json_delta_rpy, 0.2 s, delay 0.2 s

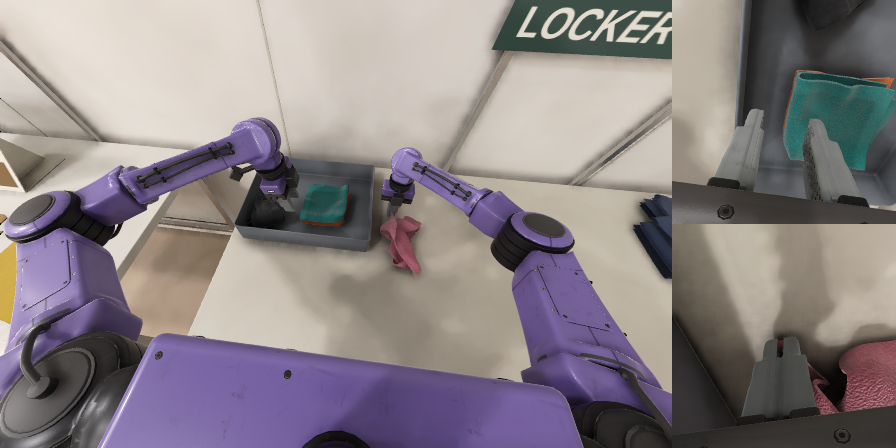R 603 -127 842, -9 1 -100, -8 -100 0, 3. L 493 178 993, 9 -14 -99, 100 -1 9, 34. Base. Head 7 57. Camera 120 9 1484, 54 7 -84, 12 -99 0

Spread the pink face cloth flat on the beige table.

{"right": {"position": {"x": -3.0, "y": -2.2, "z": 18.4}, "grip": 0.00}}
